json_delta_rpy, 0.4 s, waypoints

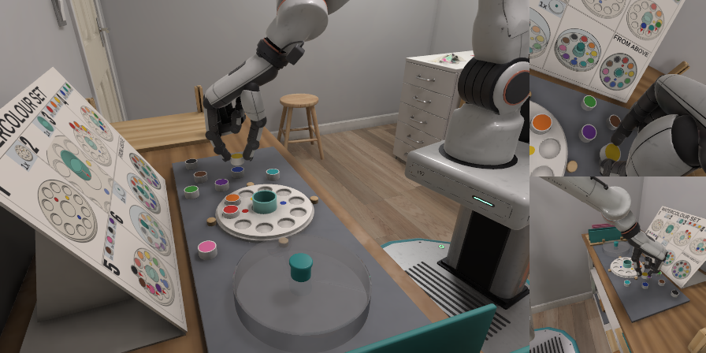R 635 -167 78, 0 0 -100, 85 -53 0, 10, tips 21 44 176, 22 88 178, 9 62 95, -14 57 84, -30 58 76. Camera 895 443 367, -42 -78 -47, -87 49 -4

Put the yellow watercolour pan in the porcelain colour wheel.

{"arm": {"position": {"x": 19.3, "y": 73.8, "z": -14.6}, "rotation": {"roll": 0.4, "pitch": 0.0, "yaw": 1.4}, "grip": 0.00, "thumb": {"thumb_x": 1.0, "thumb_y": 11.0, "thumb_z": -2.7}, "index": {"index_x": 1.1, "index_y": -9.6, "index_z": -2.6}, "middle": {"middle_x": 0.1, "middle_y": 1.0, "middle_z": -5.3}, "ring": {"ring_x": -1.0, "ring_y": 1.0, "ring_z": -4.0}, "little": {"little_x": 0.0, "little_y": 1.0, "little_z": -3.0}}}
